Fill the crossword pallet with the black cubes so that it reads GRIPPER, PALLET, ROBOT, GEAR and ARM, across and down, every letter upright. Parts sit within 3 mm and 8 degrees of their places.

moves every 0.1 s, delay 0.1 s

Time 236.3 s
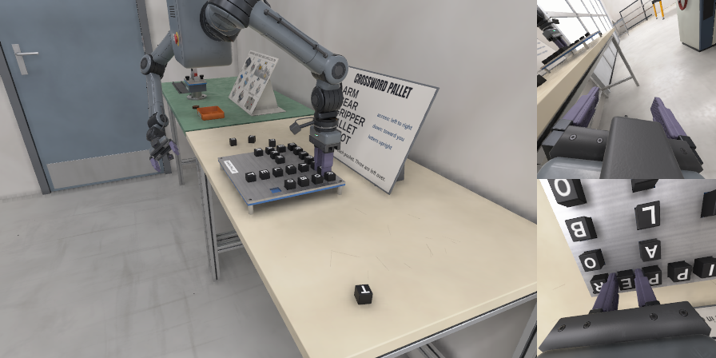C526 R538609480500600500462500593031e482495460 L393638572544520412424560476094e358560679

hold
hold
R500485500
R500474498500500501507
R500481487499497502500
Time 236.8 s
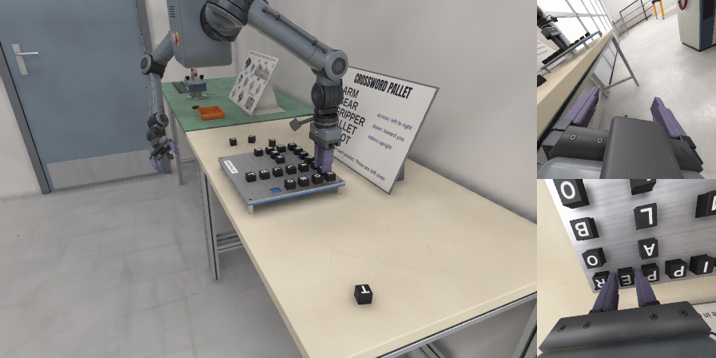C526 R538603480500600500462500593031e480493460 L393638572544520412424560476094e358560679

R501493475498492504500
R502499463497487507500
R502499453496484508500
R502499445494483508500e514507502
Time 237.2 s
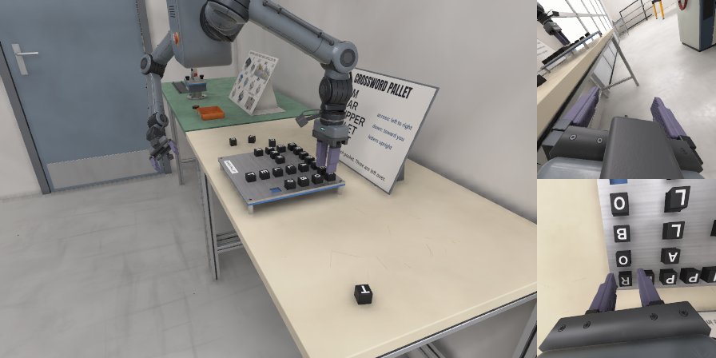C526 R539601464491599495446500584038e483492461 L393638572544520412424560476094e358560679

R502499442493482508500
R502499442492481508500
R502499442491480508500
R502499442491481507500
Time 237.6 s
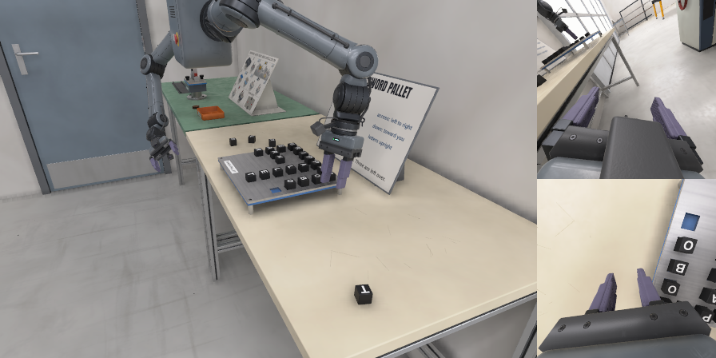C526 R539600438483596480424500565038e490496462 L393638572544520412424560476094e358560679

R502498441491481506500
R503498441490481505500
R503499441489481505500
R503499441489481504500
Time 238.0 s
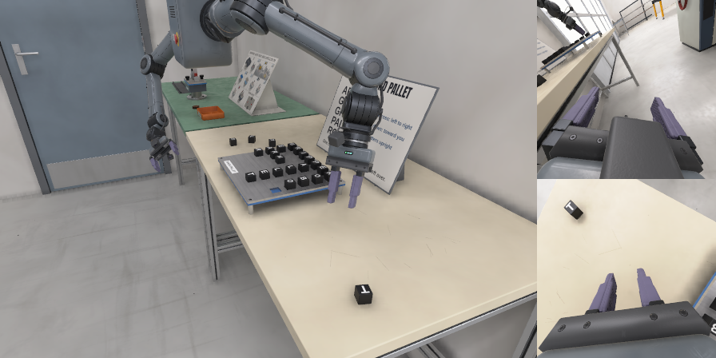C526 R540600412482591462409499541038e495499463 L393638572544520412424560476094e358560679

R504499441489480503500
R504498441488480502500
R503501442488481501500
R504512444489482500500
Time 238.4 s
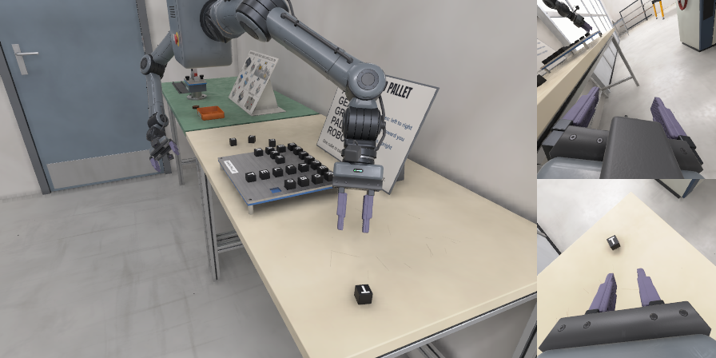C526 R541600383494582442400499510038e497503464 L393638572544520412424560476094e358560679

R504523448490483500500
R503522459491485499500
R503515470493489498500
R502507483496494499500
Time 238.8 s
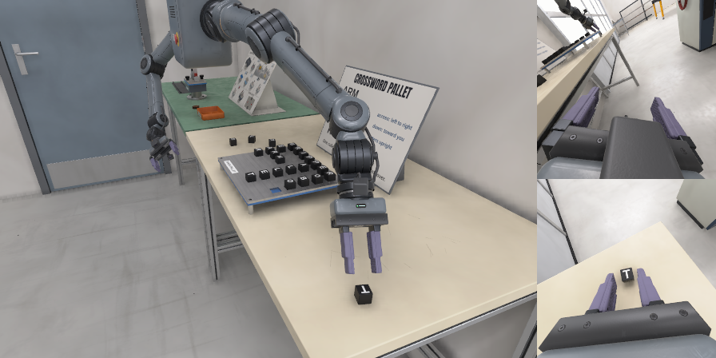C526 R542608367505575434400499492038e502517466 L393638572544520412424560476094e358560679

hold
hold
hold
R501509500
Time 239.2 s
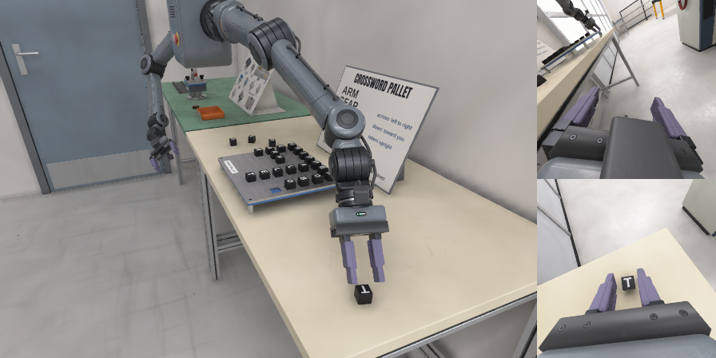C526 R542609365507574433401500490038e502518466 L393638572544520412424560476094e358560679

R501516500
R500516502
R499511501500500499477
R500505499
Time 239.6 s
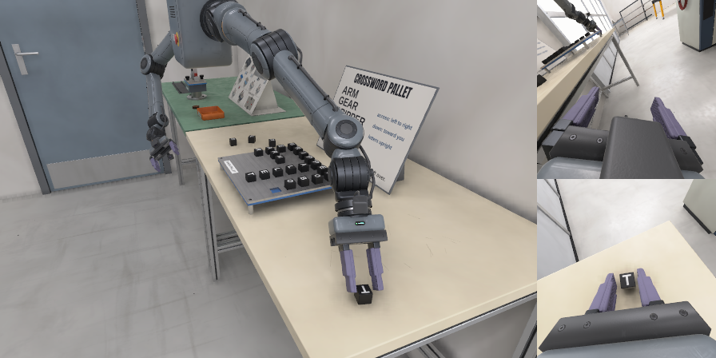C526 R542614366507574433401500490038e503525468 L393638572544520412424560476094e358560679

R500502499500500500500
hold
hold
hold
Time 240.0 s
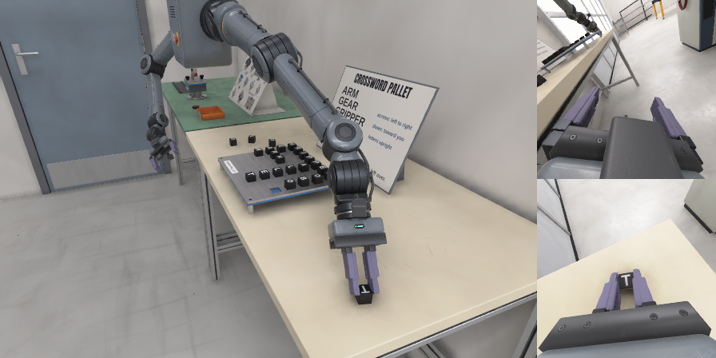C526 R542615366507574433401500490024e503526469 L393638572544520412424560476094e358560679

R500499501
R498492506500496500500
R495483511500493500500
R493479514500491500500
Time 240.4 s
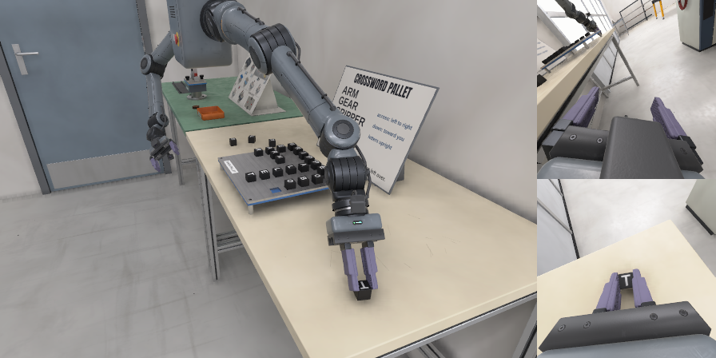C526 R541611368511574433401500484024e500515465 L393638572544520412424560476094e358560679

R491476521500487500500e479445491
R488472529501482500500
R485472534501479500500
R482482541501475500500
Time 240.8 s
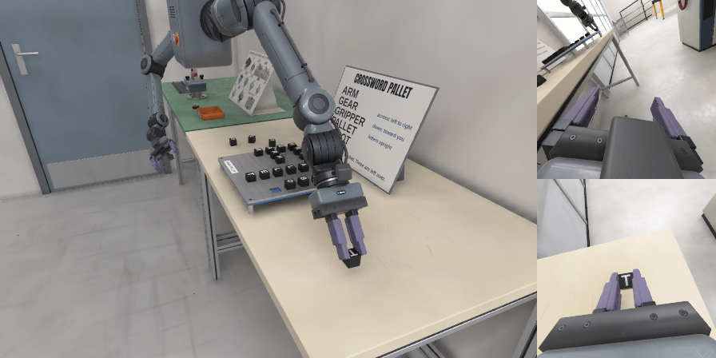C526 R536600380527574438408500460024e490490463 L393638572544520412424560476094e358560679

R479494549501471500500
R478500553501469500500
R478500552501468500500
R478500551500468500500
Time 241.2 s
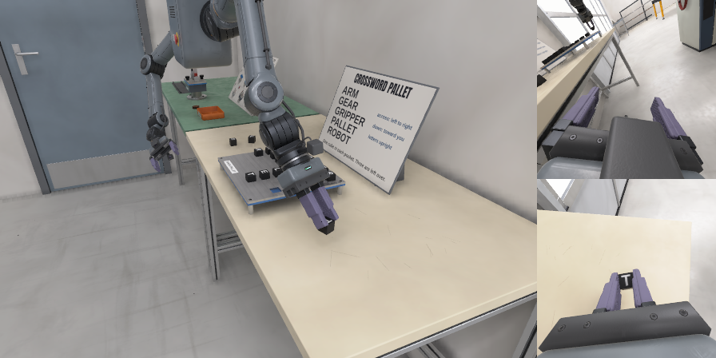C526 R527598403550575456435500424024e486478466 L393638572544520412424560476094e358560679

R478500551500469499500e496500499
R478500552501469499500
R478500553501468499500
R477500553500468500500
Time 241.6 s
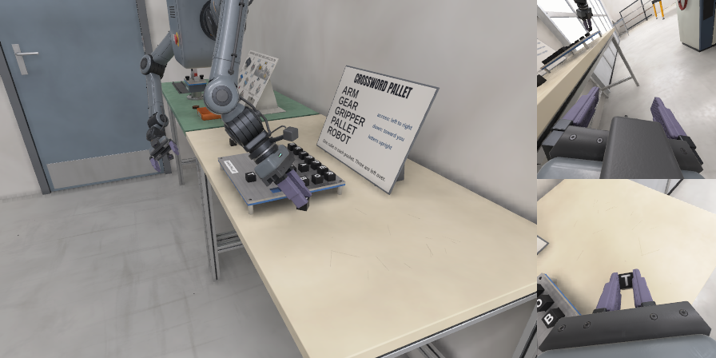C526 R516598428566574488482500402024e486479465 L393638572544520412424560476094e358560679

R477501553500468500500
R478505550501469499500
R479510547501471500500
R483513538501476500500
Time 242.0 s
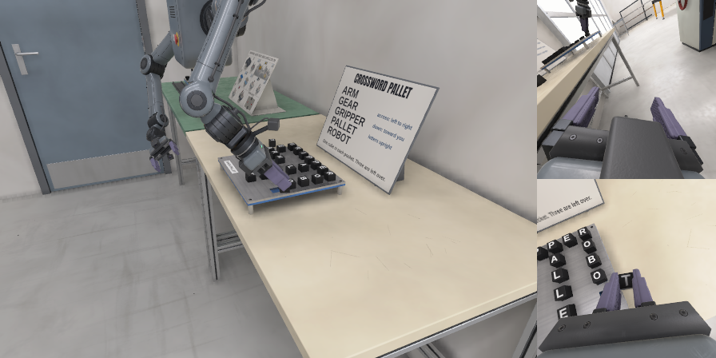C526 R508600448565574514522499402024e488485464 L393638572544520412424560476094e358560679

R488513528501483500500
R493508515500491500500
R498503505500497500500
hold
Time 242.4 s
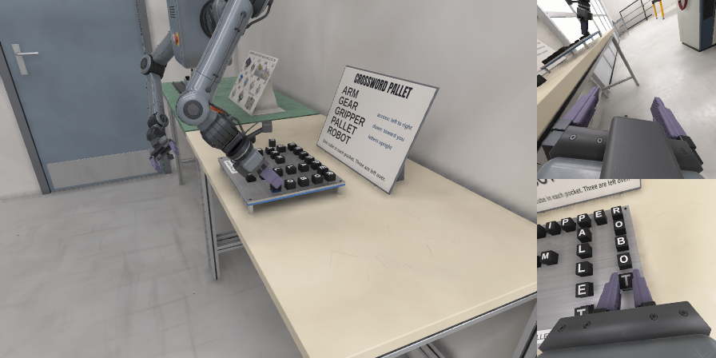C526 R504603455562574524537500407024e490489463 L393638572544520412424560476094e358560679

hold
R500501499
R499504499
R500506499
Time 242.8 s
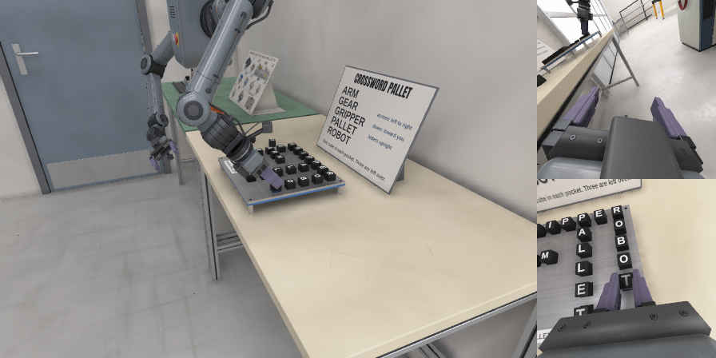C526 R504605455562574525537500407024e490490463 L393638572544520412424560476094e358560679

R500507500500500500515
R500505500500500500507
hold
hold
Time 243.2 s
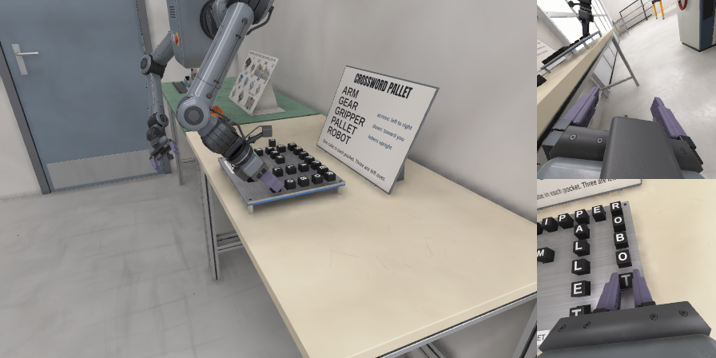C526 R504606455562574525537500407026e490492463 L393638572544520412424560476094e358560679

hold
hold
hold
hold
R494489498
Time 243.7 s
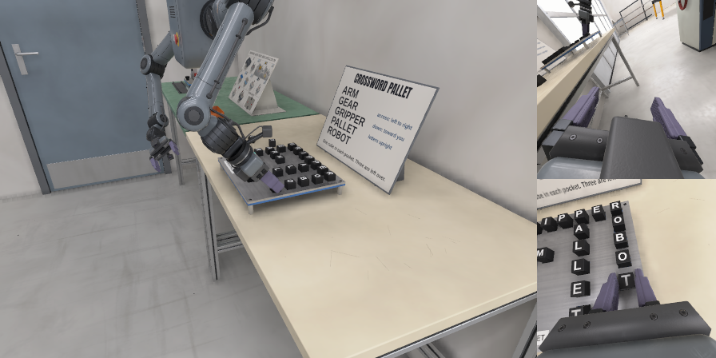C526 R505606455562574525537500407031e490492463 L393638572544520412424560476094e358560679

R490480496
R493485496e493486501
R498496499e490491499
Re490494499
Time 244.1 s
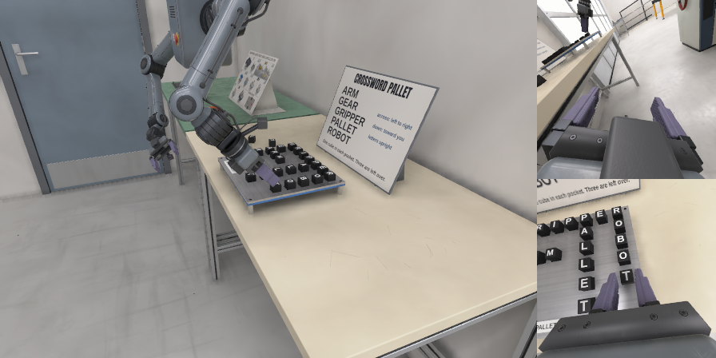C526 R502600454562574525537500407031e487487463 L393638572544520412424560476094e358560679

R497496499500500500529e489491500
R486480494e483480502
R476466489e473469504
R471464488e464465507
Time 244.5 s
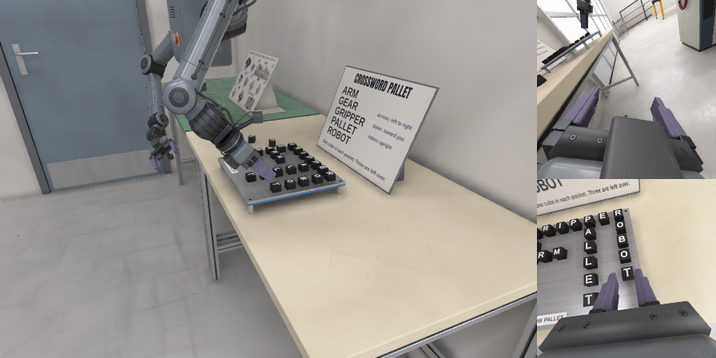C526 R494590451562574524537500407049e479478464 L393638572544520412424560476094e358560679

R472468489e455466510
R479477492e459474511
R486485495e472484508
R494493498e487492504
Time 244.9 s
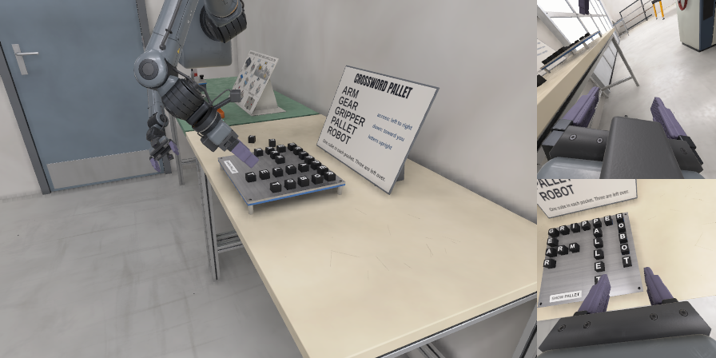C526 R486581448563574524537500407060e463467468 L393638572544520412424560476094e358560679

R499498499
hold
hold
hold
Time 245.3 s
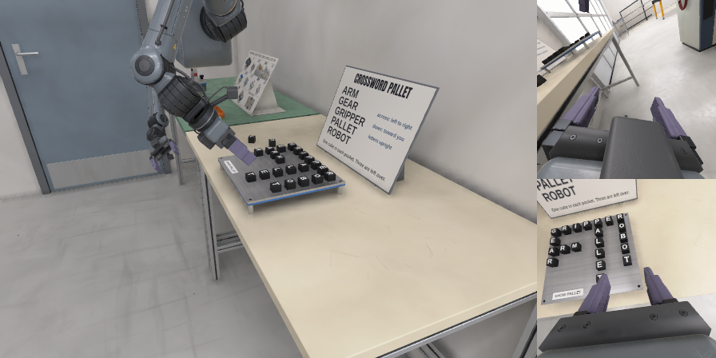C526 R486581448562574525537500407060e462466468 L393638572544520412424560476094e358560679

hold
hold
hold
hold
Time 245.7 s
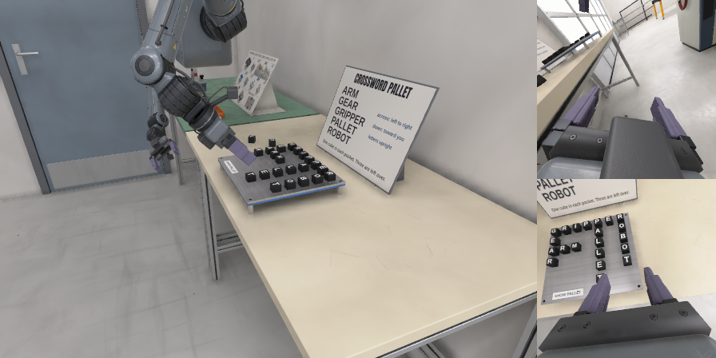C526 R486581447562574525537500407060e462466468 L393638572544520412424560476094e358560679

hold
hold
hold
hold
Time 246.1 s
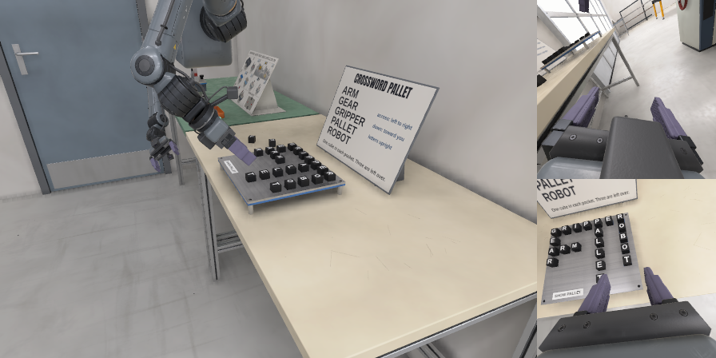C526 R486581447562574525537500407060e462466468 L393638572544520412424560476094e358560679

done
